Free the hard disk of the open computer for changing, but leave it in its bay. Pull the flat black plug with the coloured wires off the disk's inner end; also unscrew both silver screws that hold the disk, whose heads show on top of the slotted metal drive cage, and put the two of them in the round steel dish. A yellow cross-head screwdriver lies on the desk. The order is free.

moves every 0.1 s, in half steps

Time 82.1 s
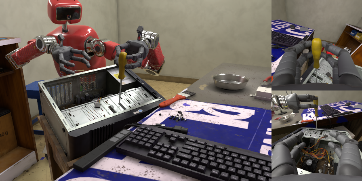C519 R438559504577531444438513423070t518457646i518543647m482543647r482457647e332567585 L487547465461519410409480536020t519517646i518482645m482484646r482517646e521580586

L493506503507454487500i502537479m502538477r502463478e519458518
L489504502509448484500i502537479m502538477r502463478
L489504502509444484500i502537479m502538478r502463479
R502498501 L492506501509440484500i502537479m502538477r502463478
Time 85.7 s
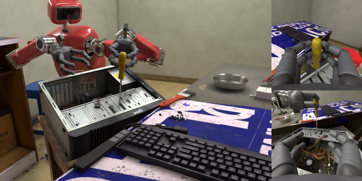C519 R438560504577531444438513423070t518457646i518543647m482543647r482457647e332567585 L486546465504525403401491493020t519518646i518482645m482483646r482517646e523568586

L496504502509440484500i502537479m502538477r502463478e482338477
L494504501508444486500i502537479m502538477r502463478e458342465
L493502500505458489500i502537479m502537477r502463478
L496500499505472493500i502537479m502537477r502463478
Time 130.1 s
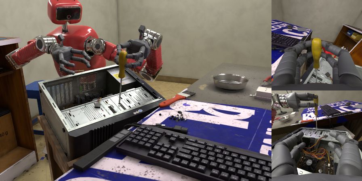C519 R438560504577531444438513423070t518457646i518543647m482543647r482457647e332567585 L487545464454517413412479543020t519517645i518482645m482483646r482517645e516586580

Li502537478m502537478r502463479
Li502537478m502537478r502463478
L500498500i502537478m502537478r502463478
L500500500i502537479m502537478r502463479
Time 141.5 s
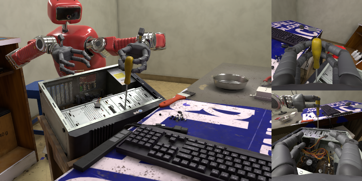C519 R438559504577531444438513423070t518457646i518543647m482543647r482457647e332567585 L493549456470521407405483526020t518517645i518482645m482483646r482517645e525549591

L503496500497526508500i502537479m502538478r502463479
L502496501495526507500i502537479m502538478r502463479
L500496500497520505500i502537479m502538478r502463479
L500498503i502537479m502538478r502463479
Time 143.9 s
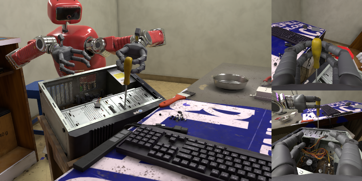C519 R438559504577531444438513423070t518457646i518543647m482543647r482457647e332568585 L492549457483523404402486514020t518517645i518482645m482483646r482517645e525544592

L494506501506466492500i501537479m501538478r501463479
L497506500504464491500i501537479m501538478r501463479
L500506500504462491500i501537479m501538478r501463479e472622436
L500506500507458490500i501537479m501538478r501463479
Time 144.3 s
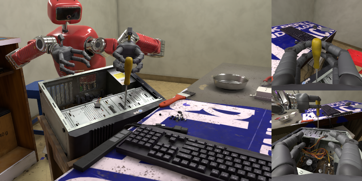C519 R438559504577531444438513423070t518457646i518543647m482543647r482457647e332568585 L492549457507525404401492491020t518517645i518482645m482484646r482517646e523560584

L491506499508452489500i501538478m501537478r501463479
L491506499507452487500i501537478m501537478r501463479
L490504500504464491500i501537478m501537478r501463479e443530439
L494504501505476493500i501537479m501537478r501463479e467508467
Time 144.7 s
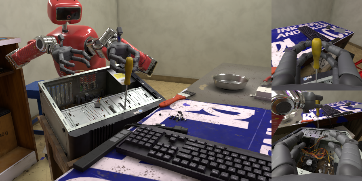C519 R438560504577531444438513423070t518457646i518543647m482543647r482457647e332568585 L492549457537527411408500462020t518517645i518482645m482483646r482517645e509576567

Li501537479m501538478r501463479
Li501537479m501538478r501463479
Li501537479m501538478r501463479
Li501537479m501537478r501463479
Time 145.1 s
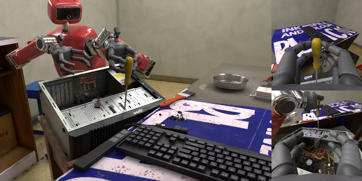C519 R438559504577531444438513423070t518457646i518543647m482543647r482457647e332567585 L492549457541527413410502457020t518517645i518482645m482483646r482517646e507576565

L500504500i501537479m501537478r501463479
L500498500i501537479m501537478r501463479
L503492500500506503500i501537479m501538478r501463479
L507492500497526508500i501537479m501538478r501463479
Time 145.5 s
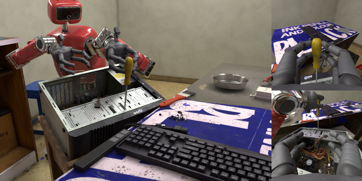C519 R438560504577531444438513423070t518457646i518543647m482543647r482457647e332568585 L491549456540528413409502459020t518517645i518482645m482483646r482517646e508576565

L510492503493544513500i501537479m501538478r501463479
L511494505492552514500i501537479m501537478r501463479
L505494503493546513500i501537479m501537478r501463479
L503494502496534509500i501537479m501537478r501463479
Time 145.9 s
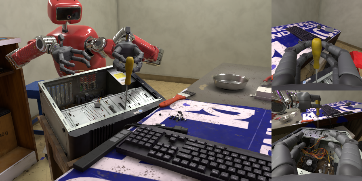C519 R438559504577531444438513423070t518457646i518543647m482543647r482457647e332567585 L492549456509526404401492488020t518517645i518482645m482483646r482517646e521564581

L502494501497526508500i501537479m501538478r501463479
L503496502498524506500i501537479m501538478r501463479e514446532
L505496503498524506500i501537479m501538478r501463479
L505498503497524508500i501537479m501538478r501463479
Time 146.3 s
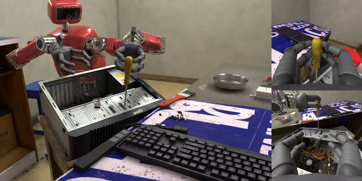C519 R438559504577531444438513423070t518457646i518543647m482543647r482457647e332567585 L492549456491524403401488506020t518517645i518482645m482483646r482517646e525552589

L506498502497524508500i501537479m501538478r501463479e506480519
L504496501497524508500i501537479m501538478r501463479
L504496501497524505500i501537479m501538478r501463479
L504498501497524505500i501537479m501538478r501463479
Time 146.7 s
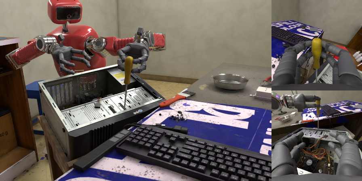C519 R438560504577531444438513423070t518457646i518543647m482543647r482457647e332567585 L492549456474522406404483523020t518517645i518482645m482483646r482517646e525549591

L504496501495524507500i501537479m501538478r501463479
L502498501497524508500i501537479m501538478r501463479
L502498501498524506500i501537479m501538478r501463479
L502496501497520505500
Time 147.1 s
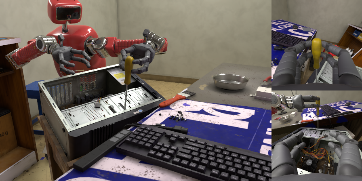C519 R438560504577531444438513423070t518457646i518543647m482543647r482457647e332567585 L493549456458518411410480539020t518517645i518482645m482483646r482517646e525554589

L499496502
L499498502
hold
hold
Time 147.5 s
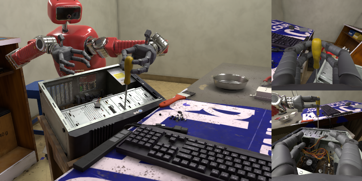C519 R438560504577531444438513423070t518457646i518543647m482543647r482457647e332567585 L493549456453516413412479543020t518517645i518482645m482483646r482517646e525555588

hold
hold
L499496504
hold
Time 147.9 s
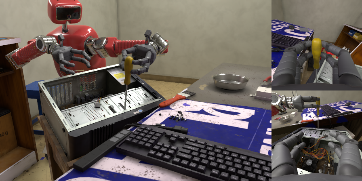C519 R438560504577531444438513423070t518457646i518543647m482543647r482457647e332567585 L493549456453517413412479543020t518517645i518482645m482483646r482517646e525555588

L498500506
L499504504
L499504504501494498500
L498504503502490497500
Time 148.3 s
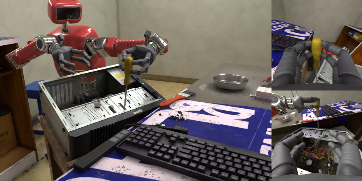C519 R438559504577531444438513423070t518457646i518543647m482543647r482457647e332567585 L493549457455516412412479542020t518517645i518482645m482483646r482517646e525554589

L498506503503486495500
L499506502503482495500
L498506503505480493500
L495504504505480493500e497456510
